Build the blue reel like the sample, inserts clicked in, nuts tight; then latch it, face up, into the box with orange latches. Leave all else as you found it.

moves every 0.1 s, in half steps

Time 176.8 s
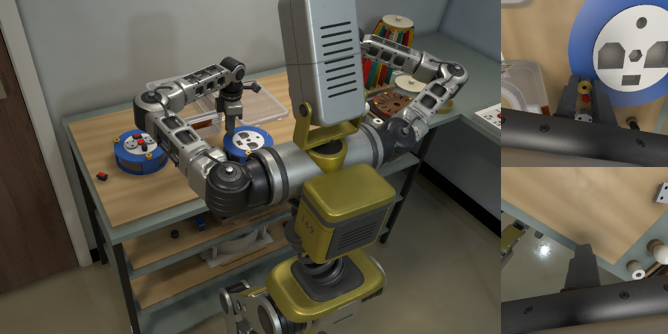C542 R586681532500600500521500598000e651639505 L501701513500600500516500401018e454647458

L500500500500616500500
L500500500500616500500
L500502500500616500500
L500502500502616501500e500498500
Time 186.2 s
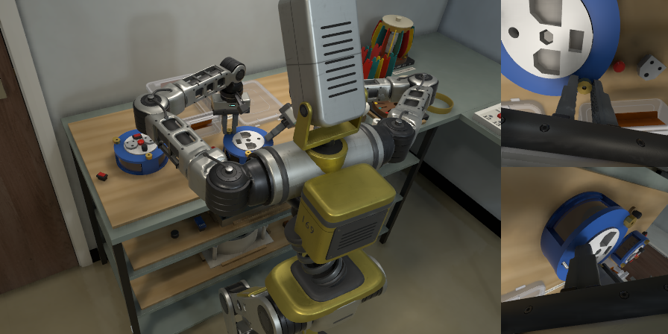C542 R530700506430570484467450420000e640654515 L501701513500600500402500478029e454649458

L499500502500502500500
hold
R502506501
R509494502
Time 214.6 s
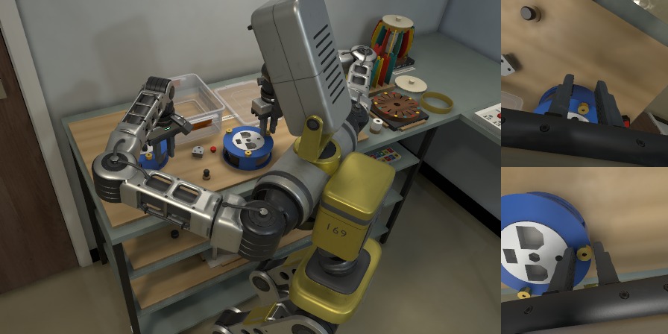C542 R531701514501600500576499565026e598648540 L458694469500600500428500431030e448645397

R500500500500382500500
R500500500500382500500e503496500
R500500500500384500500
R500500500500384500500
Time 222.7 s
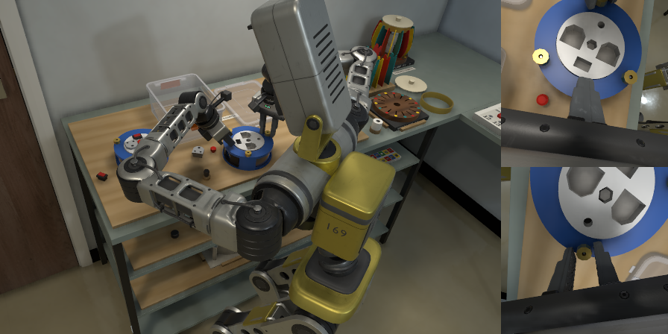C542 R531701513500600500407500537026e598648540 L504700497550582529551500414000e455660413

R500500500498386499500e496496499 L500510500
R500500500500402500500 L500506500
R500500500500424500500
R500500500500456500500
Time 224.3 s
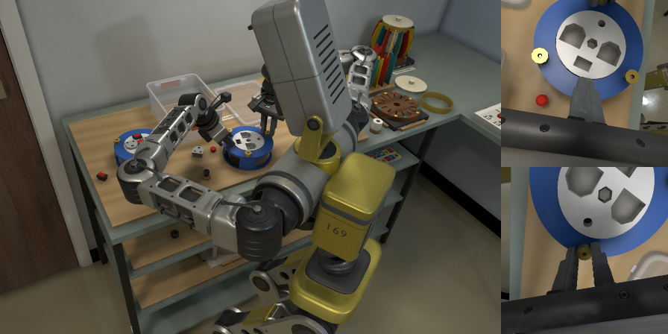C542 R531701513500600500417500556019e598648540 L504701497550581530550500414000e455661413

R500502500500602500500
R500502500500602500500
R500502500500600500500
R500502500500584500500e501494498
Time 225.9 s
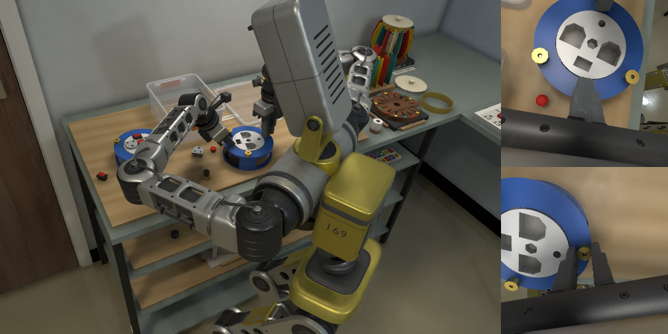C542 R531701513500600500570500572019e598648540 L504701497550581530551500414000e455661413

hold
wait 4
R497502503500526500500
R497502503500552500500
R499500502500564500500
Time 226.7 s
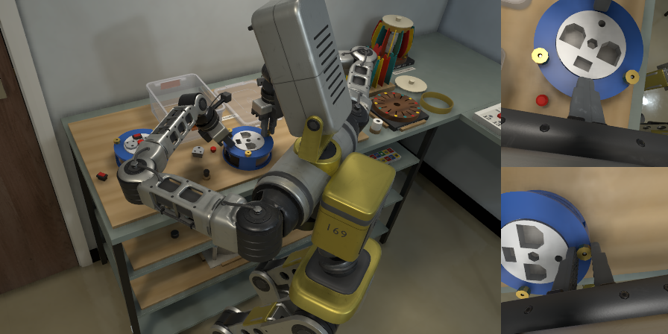C542 R531701513500600500585500553019e598648540 L504701497550581530551501414000e455661413

R499500502500566500500e498492499
R499502502500566500500
R499500502500564500500
R499500502500564500500
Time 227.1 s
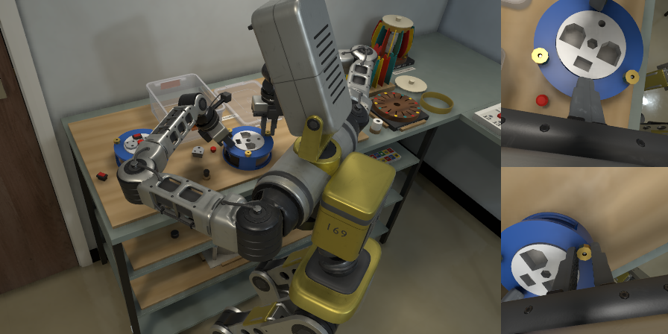C542 R531701513500600500600500509019e598647540 L504701497550581530551500414000e455661413

R499500502500560500500
R499500502500538500500
hold
hold
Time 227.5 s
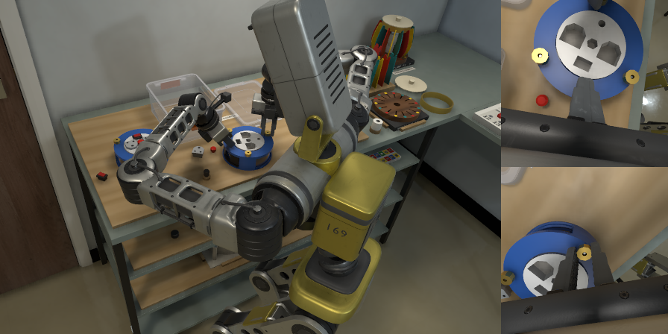C542 R531701513500600500599500486019e598647540 L504701497550581530551500414000e455661413

R499500502500502500510
R499500502500502500507
hold
hold
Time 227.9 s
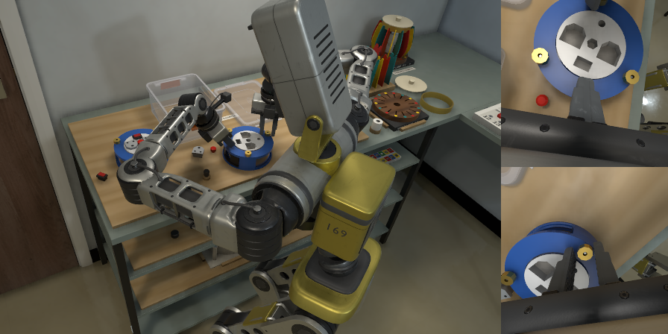C542 R531701514500600500599500485026e598647540 L504701497550581530551500414000e455661413

R499502502500494500500
R499502502500470500500
R500502500500442500500
R500502500500414500500
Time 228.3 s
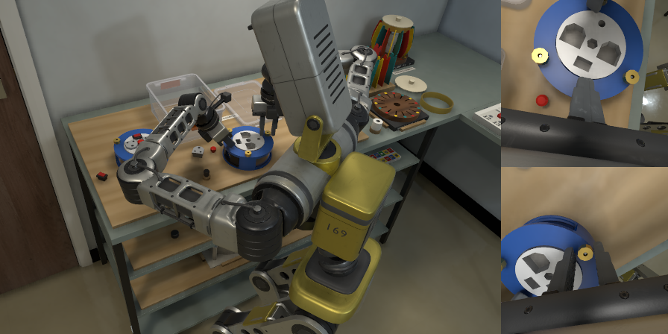C542 R531701513500600500599500515026e598648540 L504701497550581530551500414000e455661413

R500500500500394500500
R499500502500386500500e498496499
R502502501498384499500
R499500502500382500500
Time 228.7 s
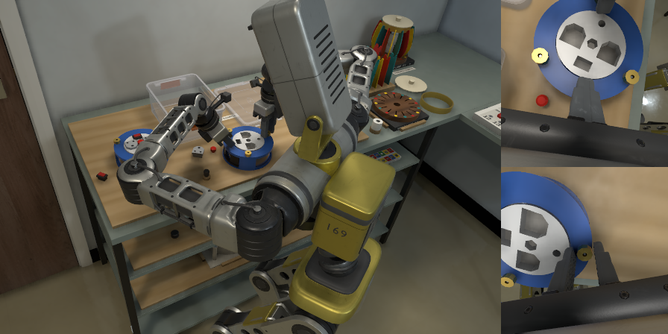C542 R531701514500600500555500583026e598647540 L504701497550581530551500414000e455661413

R499500502500382500500
R500500500500382500500
R500500500500384500500
R500502500500384500500e501494498
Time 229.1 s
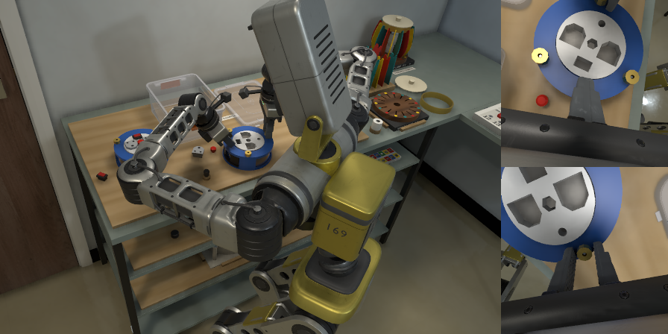C542 R531701513500600500472500596026e598648540 L504701497550581530551500414000e455661413

R499502502500382500500
R499500502498382499500
R500500503498384499500
R499500502500384500500
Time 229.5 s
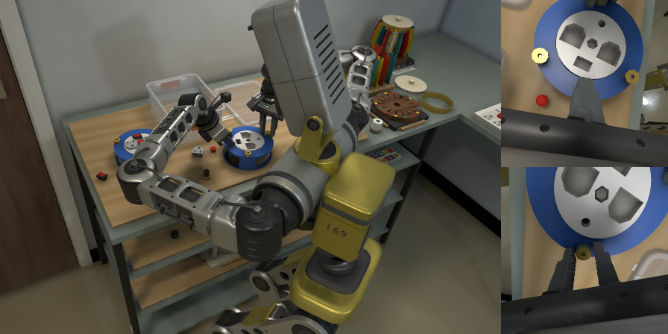C542 R531701514500600500409500542026e598648540 L504701497550581530551500414000e455661413

R500502500500382500500
R500502500500382500500
R502500501500382500500e501498498
R499500502500384500500
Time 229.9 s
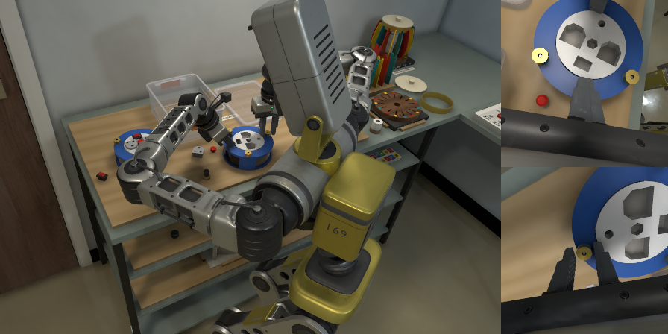C542 R531701514500600500409500458026e598648540 L504701497550581530551500414000e455661413

R499500502500386500500
R500502500498402499500
R500500500498424499500
R499500502500456500500
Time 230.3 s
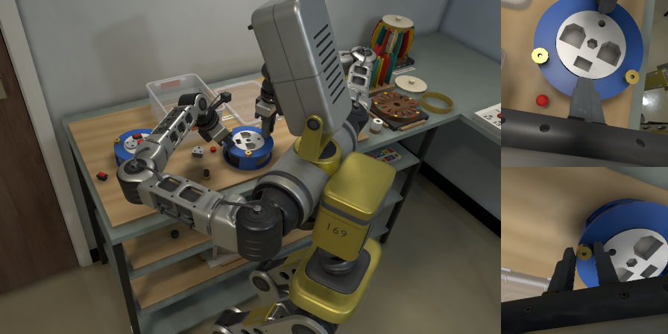C542 R531701513500600500454500411026e598648540 L504701497550581530551500414000e455661413

hold
hold
R500502500
R500502500500500500474
hold
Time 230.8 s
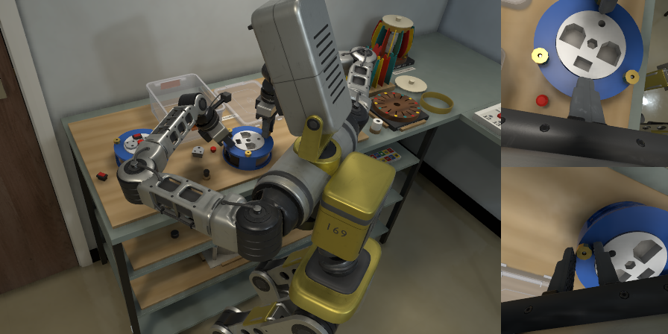C542 R531701513500600500456500410020e598649540 L504701497550581530551501414000e455661413

hold
hold
R499500502500506500500
R499500502500530500500
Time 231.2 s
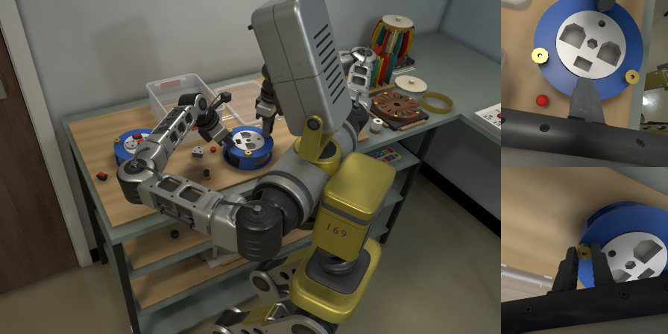C542 R531701514500600500452500412018e598649540 L504701497550581530551500414000e455661413

R500500500500560500500e501492498
R500500500500588500500
R500500500500608500500
R500500500500618500500
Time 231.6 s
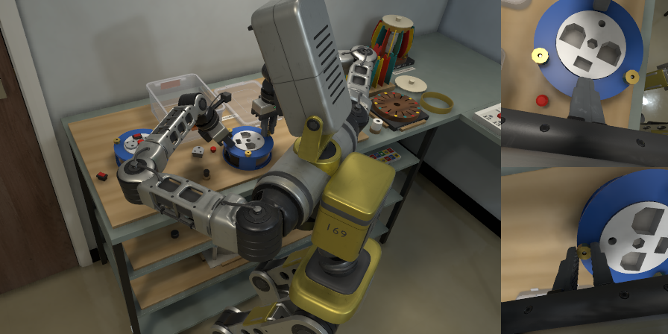C542 R531701514500600500413500451018e598648540 L504701497550581530551500414000e455661413

R499500502500620500500
R499500502500620500500
R497500500500622500500
R497500500500622500500e500494500
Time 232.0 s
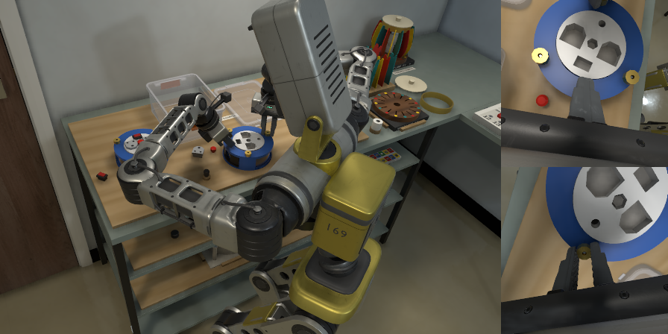C542 R532701514501600500407501536018e598648540 L504701497550581530551501414000e455661413

R497500500502622501500
R496500502502622501500
R496500502502616501500
R496500502500596503500
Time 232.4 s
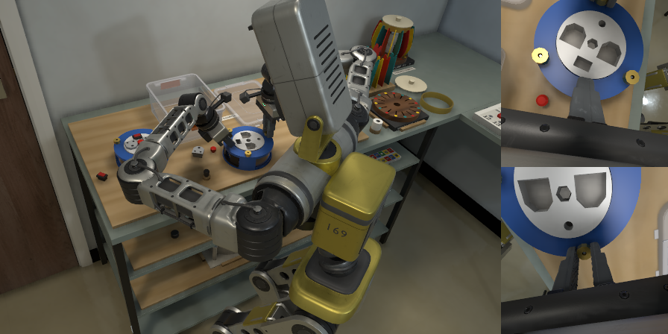C542 R532701513501600500466500594018e598648540 L504701497550581530551501414000e455661413

R496500502500572503500
R496500502502560501500
R496500502502556501500
R497500503502556501500e501492498
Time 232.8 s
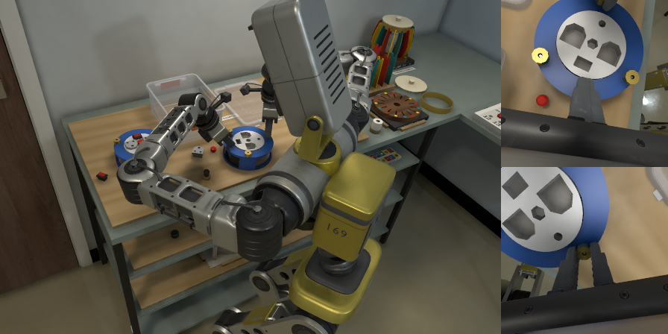C542 R532701513501600500512500599018e598648540 L504701497550581530551501414000e455661413

R497500503502558501500
R497500503502558501500
R497500503500556500500
R496500505500556500500
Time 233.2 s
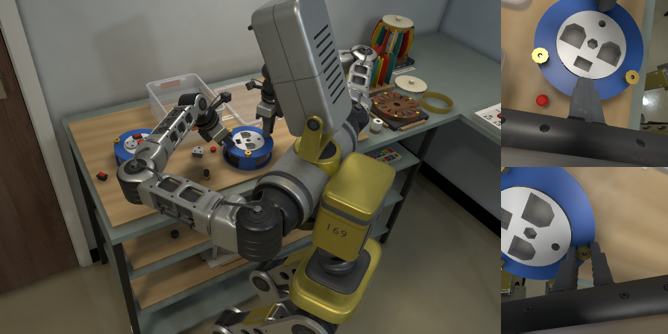C542 R532701513501600500550500587018e598647540 L504701497550581530551501414000e455661413

R496500505502554501500
R496500505502536501500
hold
hold
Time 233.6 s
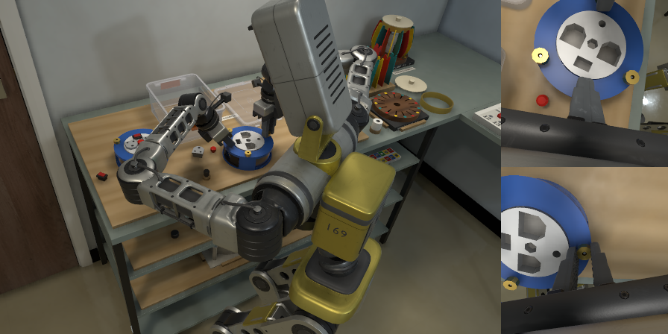C542 R532701513501600500569500572018e598647540 L504701497550581530551501414000e455661413

R497500503502530501500
R497500503502556501500
R497500503502566501500
R497500503500566500500
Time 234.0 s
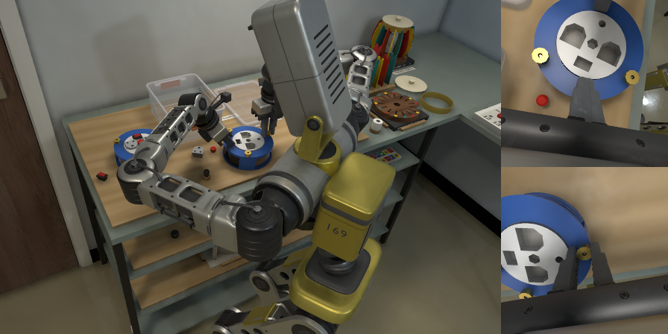C542 R531701513500600500588500548018e598648540 L504701497550581530551501414000e455661413

R497500503500566500500
R499500502500566500500
R499500502500566500500
R497500500500562500500e500492500
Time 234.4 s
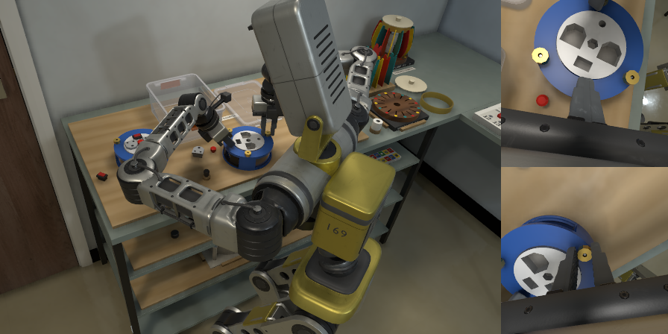C542 R531701514500600500600500502019e598648540 L504701497550581530551501414000e455661413

R497500500500540500500
hold
hold
hold
R499500502500500500500
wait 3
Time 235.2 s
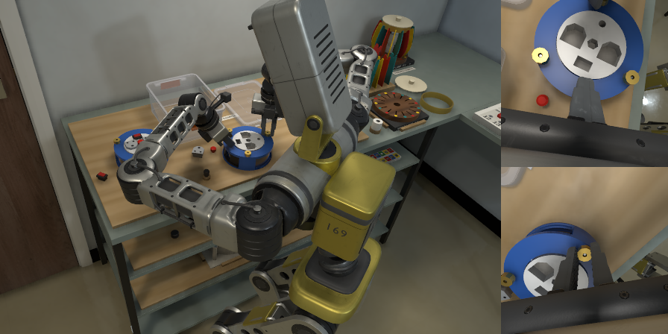C542 R532701514501600500599499485018e598647540 L504701497550581530551501414000e455661413

R499500502500500500513
hold
hold
R500502500
L498508499
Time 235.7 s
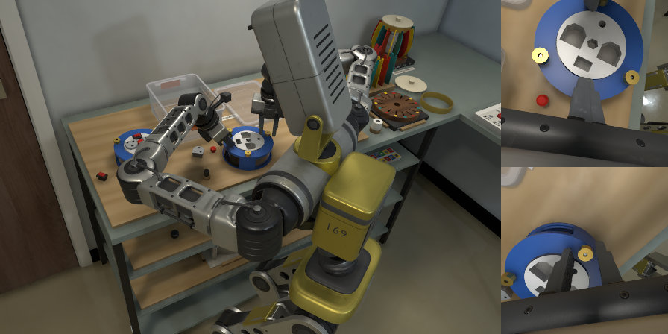C542 R531701514501600500599499485031e598647540 L504701497550581530551501414000e455661413

L492494494
L486478491
L485464490
L488466493
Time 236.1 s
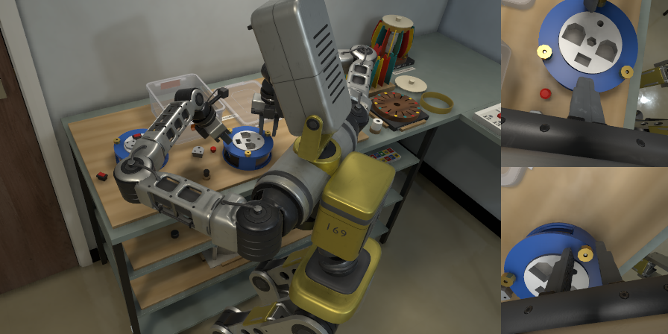C542 R531701514501600500599499485031e598647540 L501696496549582529551500414000e454659411

L493482496
hold
L500500500
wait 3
R501500498
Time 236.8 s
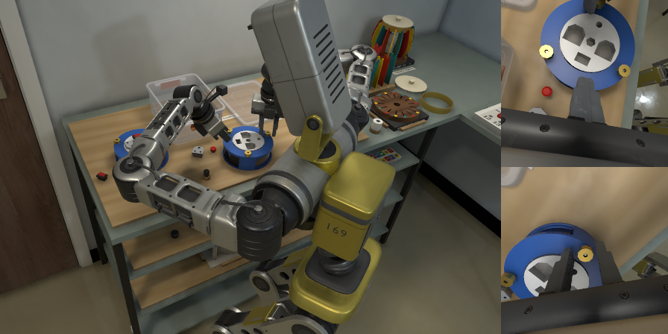C542 R531701514501600500599499485031e598647540 L501694495549582529550500414000e453658411

hold
hold
hold
R500486500 L497484500500500500538
R496466502 L487472497497498500500
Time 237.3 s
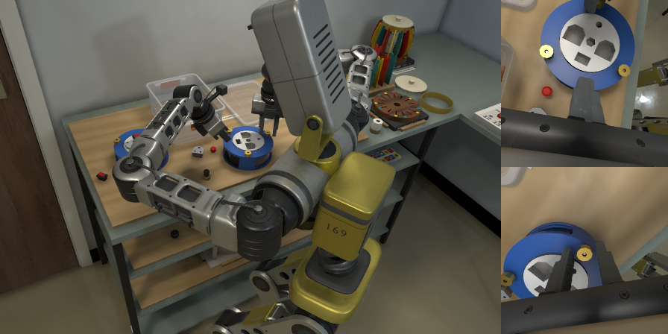C542 R532700514501600500599499485031e598647540 L500693496550582529551500414007e453658411

R485442518502498501500 L450476485489492507500
R471426538500496500500 L411490473481484510500e485468474
R457430558500492500500 L382498464479478513500
R450444567500490500500 L371504461476476516500
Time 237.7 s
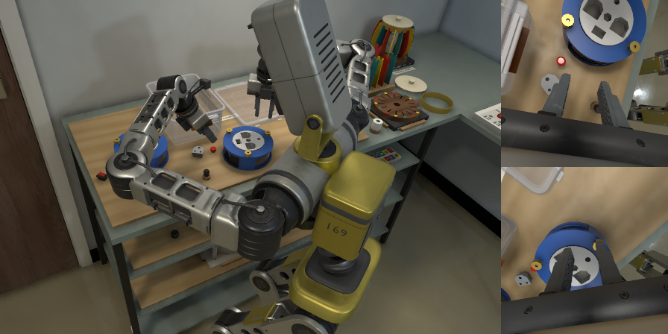C542 R526686521500600500599500488031e594642541 L484690490541588524559494420038e451652406

R460464555 L367506460476474516500
R473478535500496500500 L367506460476474516500e494472485
R489490517 L367504457476474519500e498470490
L368502458478472521500e501474493
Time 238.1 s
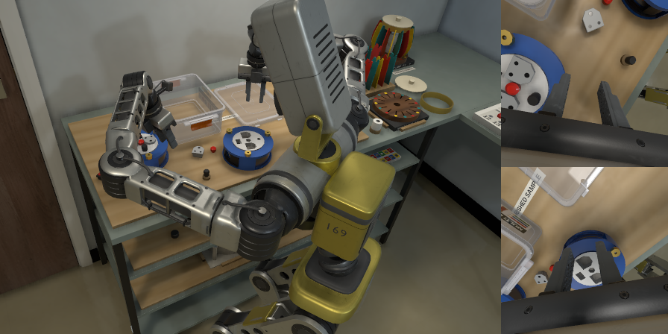C542 R520681529501600500600499492031e589640541 L455691482526596514575489434038e449646402

R500500500 L368504458481472520500e503482497
L367506460482472522500e505488509
L367508460482472522500e512490517
L373514462485474521500
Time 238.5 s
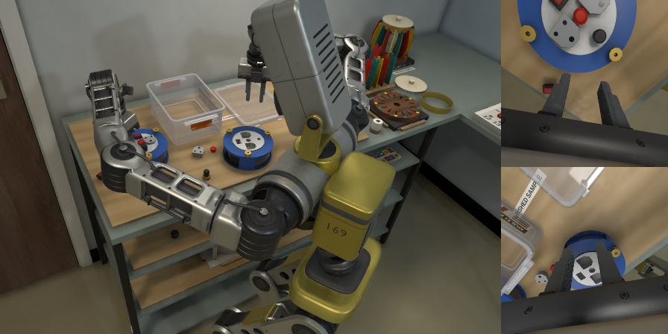C542 R520681529500600500600500492031e589640541 L427692472510599504588494453038e450643404

L402544471489480517500
L437574482493488512500
L470574493496494507500
L491552498
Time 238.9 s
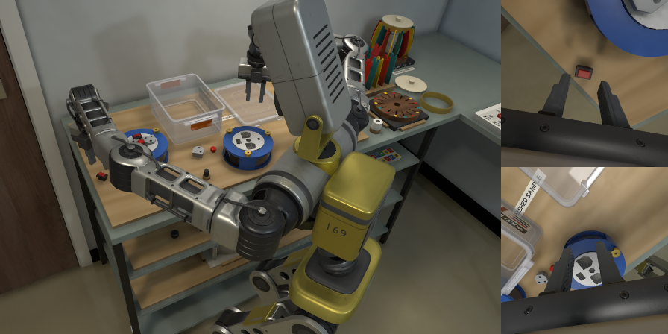C542 R520681529500600500600500492031e589640541 L411704468501600499593499463038e452649409

L500524500
L500508500
hold
hold
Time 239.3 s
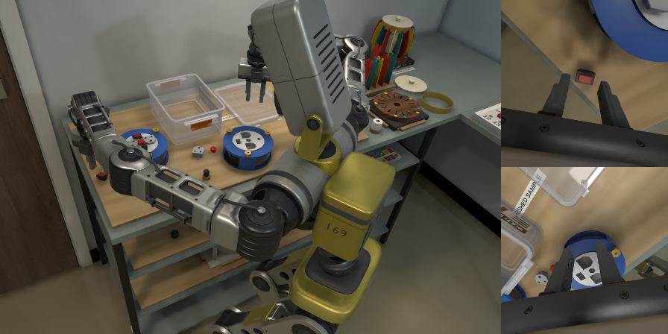C542 R520681529500600500600500492031e589640541 L411707468500600499593499463038e452651408

L502512501
L503522500502500501500
L502528501
L498524499
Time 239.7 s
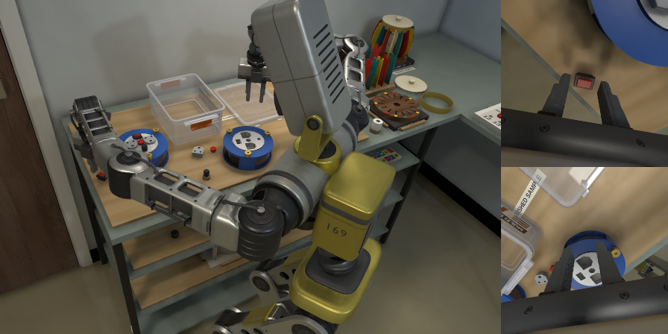C542 R520681529500600500600500492031e589640541 L412711468500600500593500463038e451652407

L502516501
hold
L500500500
hold
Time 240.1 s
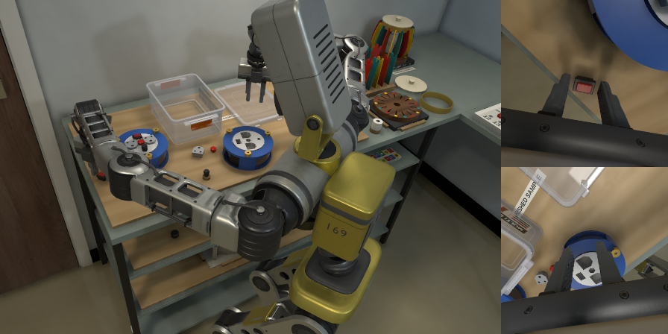C542 R520681529500600500600500492031e589640541 L412713468500600500593500463038e451654407

L500500500500500500462
hold
hold
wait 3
L500488500
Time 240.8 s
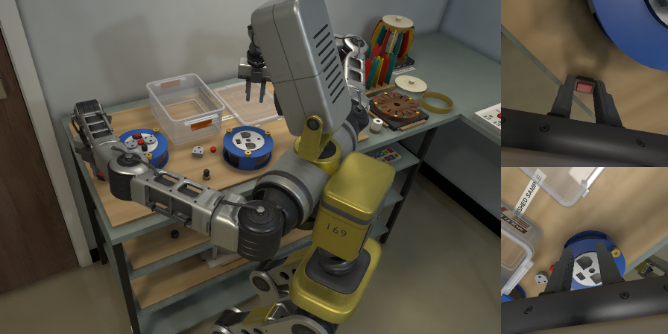C542 R520681529500600500600500492031e589640541 L412713468500600499593500463026e451654407

L500474500
L500450500
L500432500
L500420500e505452507
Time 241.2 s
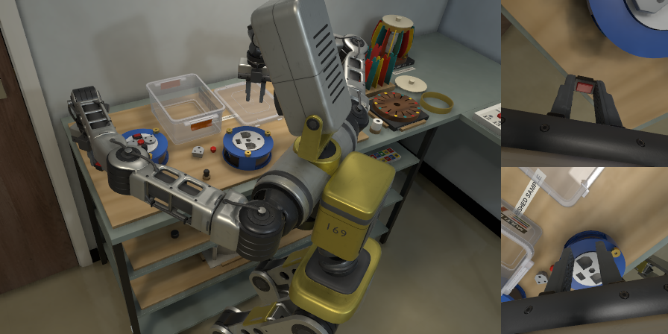C542 R520681529500600500600500492031e589640541 L412701468500600500593500463026e451649407

L500424500
L500442500
L500466500
L500486500
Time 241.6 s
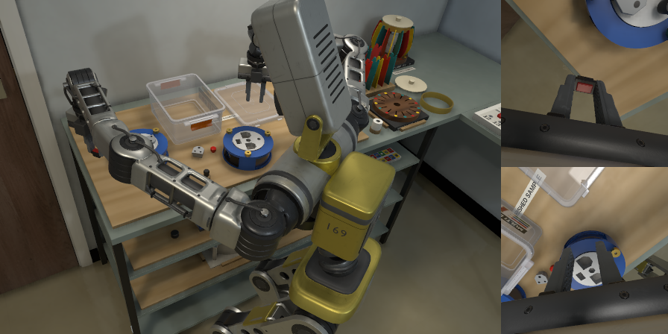C542 R520681529500600500600500492031e589640541 L412690468500600500593500463026e453642409

hold
L500500500
hold
B500500499
B500500489
B500500472
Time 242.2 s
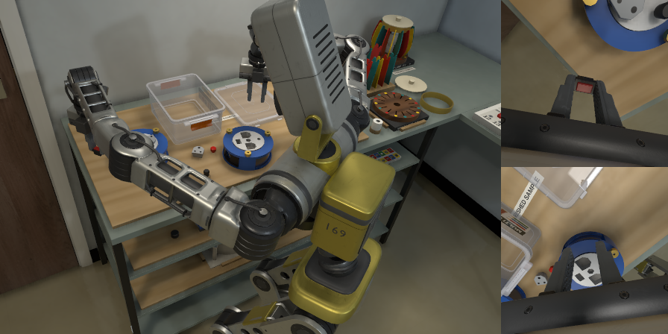C542 R522681530500600500599500490031e590640541 L413690471500600500592500461026e453642410

L500500503 B500500455
R503502503 L502500504 B500500445
B500500445
B500500454
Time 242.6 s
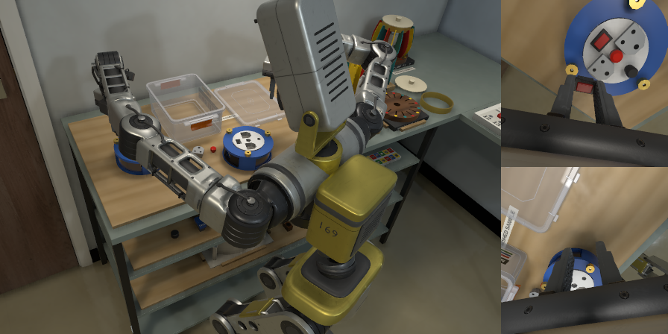C542 R541681535500600500597500474031e609640535 L424690493499600499585500447026e454642426

B500500471
R498498499
R497498497 L497500497
hold
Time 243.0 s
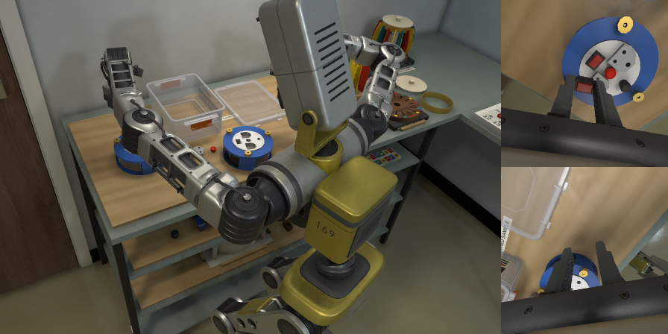C542 R544681535500600500596500471031e615640532 L426690497499600500583500444026e454642431

hold
hold
L516500500500504500500
L536500501500508500500
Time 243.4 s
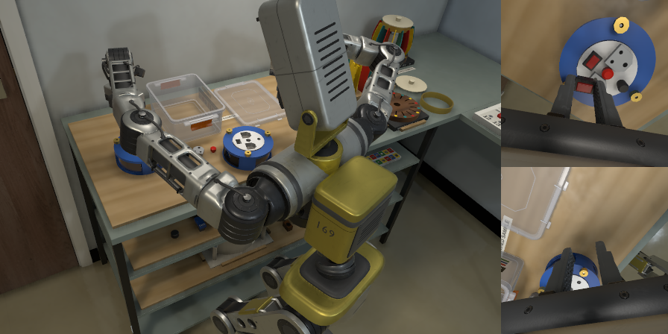C542 R544681535500600500596500471031e615640532 L428690497499600500582500443026e453642430

L566500505500516500500
L593502507500522500500
L616502508500528500500
L626502508500530497500e503490500
